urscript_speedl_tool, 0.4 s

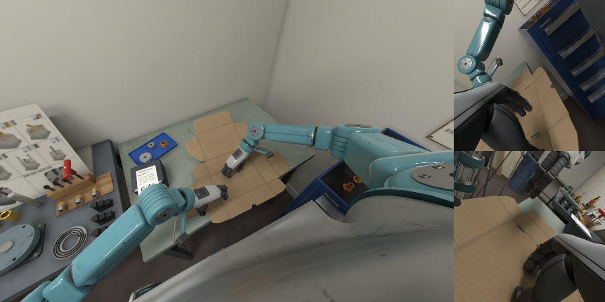R 35 599 346, -1 100 0, -87 -1 -50, 31, tips 16 27 123, 21 74 125, 4 73 125. L -44 525 175, 9 99 4, -79 10 -61, 74, tips 15 -3 125, 21 -91 126, 4 -93 126. Base. Head -26 52. Camera 616, 0 79 62, 100 0 0

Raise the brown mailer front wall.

speedl(in_tool([0.000, 0.000, 0.000, 0.00, 0.00, 0.00]), a=5) # right
rq_move(149) # right
set_thumb([0.000, -0.003, -0.001]) # right
set_index([0.000, 0.005, 0.001]) # right
set_middle([0.000, 0.002, 0.001]) # right
speedl(in_tool([-0.167, 0.015, 0.014, -0.18, -0.02, -1.36]), a=5) # left
rq_move(86) # left
set_thumb([0.000, -0.009, -0.002]) # left
set_index([0.000, 0.005, -0.002]) # left
set_middle([0.000, 0.009, 0.000]) # left
set_base([0.000, 0.000, 0.000])
set_head([0.00, 0.00])
